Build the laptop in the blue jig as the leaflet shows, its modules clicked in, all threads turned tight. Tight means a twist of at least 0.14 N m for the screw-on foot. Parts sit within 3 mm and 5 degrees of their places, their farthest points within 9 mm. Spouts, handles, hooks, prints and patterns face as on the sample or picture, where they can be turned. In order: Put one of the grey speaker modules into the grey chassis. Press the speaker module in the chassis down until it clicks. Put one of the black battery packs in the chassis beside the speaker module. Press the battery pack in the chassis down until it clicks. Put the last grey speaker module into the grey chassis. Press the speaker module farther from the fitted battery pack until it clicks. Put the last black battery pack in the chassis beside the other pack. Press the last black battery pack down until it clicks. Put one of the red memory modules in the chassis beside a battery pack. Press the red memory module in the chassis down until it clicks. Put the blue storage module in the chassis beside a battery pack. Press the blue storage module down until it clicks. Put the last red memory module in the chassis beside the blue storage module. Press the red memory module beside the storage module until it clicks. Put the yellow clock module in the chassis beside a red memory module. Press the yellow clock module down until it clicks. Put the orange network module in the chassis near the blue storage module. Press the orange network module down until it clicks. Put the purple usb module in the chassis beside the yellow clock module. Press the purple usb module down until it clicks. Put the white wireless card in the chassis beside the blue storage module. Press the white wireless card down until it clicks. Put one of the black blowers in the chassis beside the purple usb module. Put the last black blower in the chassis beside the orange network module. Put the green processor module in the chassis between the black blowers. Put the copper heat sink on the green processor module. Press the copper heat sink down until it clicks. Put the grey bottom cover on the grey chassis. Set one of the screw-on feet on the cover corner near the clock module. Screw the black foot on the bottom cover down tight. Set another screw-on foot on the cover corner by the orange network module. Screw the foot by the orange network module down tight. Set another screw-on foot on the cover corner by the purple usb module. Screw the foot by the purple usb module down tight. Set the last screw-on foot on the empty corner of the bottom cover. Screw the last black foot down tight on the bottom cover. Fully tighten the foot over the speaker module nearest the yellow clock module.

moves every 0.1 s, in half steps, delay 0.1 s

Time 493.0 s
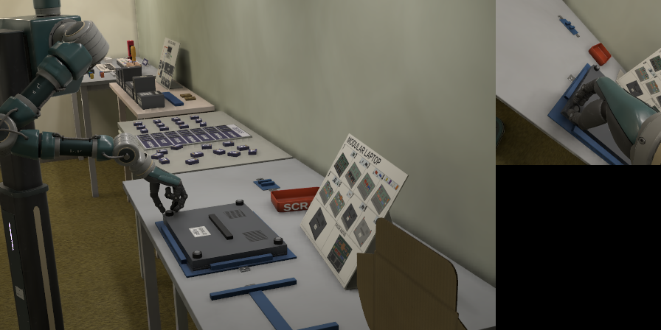C517 R437672708503600501588497548019t522532623i523563624m505568624r490543556l478542551e337608675

Rt495495501i500503501m501500501r500496503l501497503
Rt494496501i500504501m501501501r500499505l501498505
Rt495497501r500499504
Rt497498500r500500507l500500503
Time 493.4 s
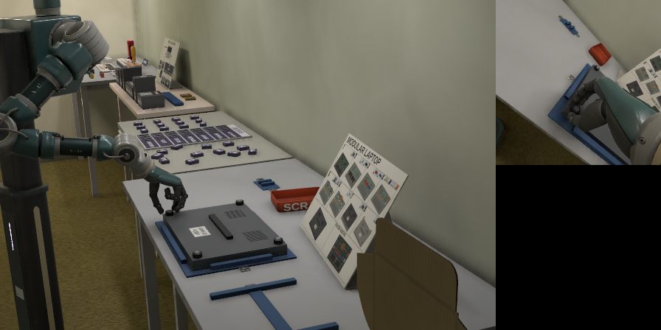C517 R437672708503600501588497548027t518526624i523568625m506569625r490541560l479539554e337608675

Ri501501500r500499505l500501503
R500496503t499499500l500500503e503496493
R500490503r500500502e505490484
R499478502e506478474
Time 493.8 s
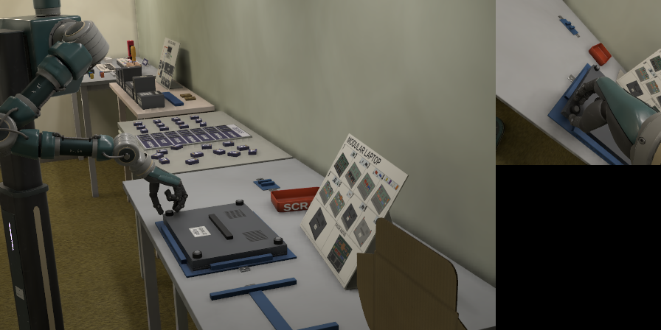C517 R437671708503600501588497548029t515525624i524569625m506569625r490540565l478540558e337607674

R495466503t500499500i500501500m500501500l500500501e501474473
R489452507t500494500i500507500m500507500e495472481
R485438509t500488500i500512500m500512500
R489446507t500486500i500514500m500514500
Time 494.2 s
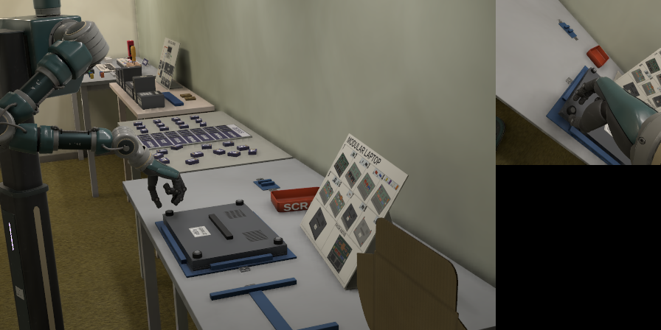C517 R435664709503600501588497548036t515521624i524573625m506573625r490540566l478539559e336601670

R495472506
Rl501500500
hold
hold
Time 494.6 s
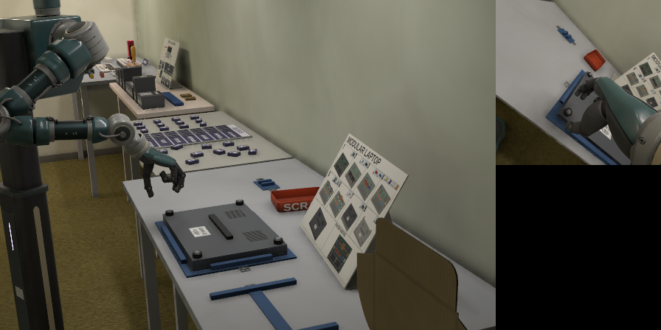C517 R434659709503600501588497548060t515510624i524584625m506584625r490540566l479539559e335600670

hold
hold
hold
hold
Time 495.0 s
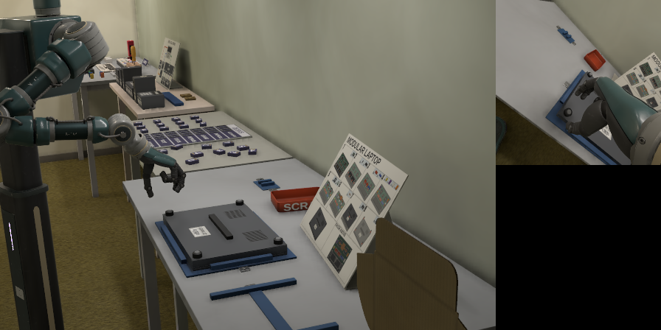C517 R434659709503600501588497548060t515509624i524584625m506584625r490540566l479539559e335600670

hold
hold
hold
hold
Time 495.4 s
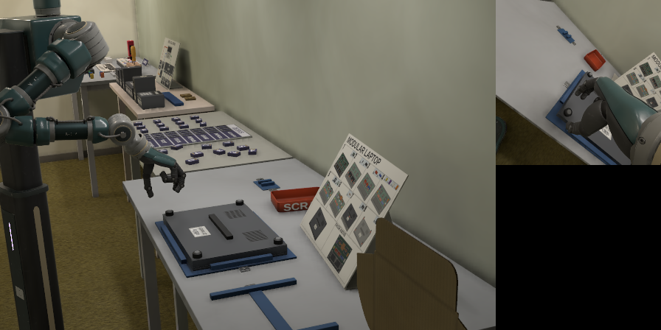C517 R434659709503600501588497548060t515509624i524584625m506584625r490540566l479539559e335600670

done
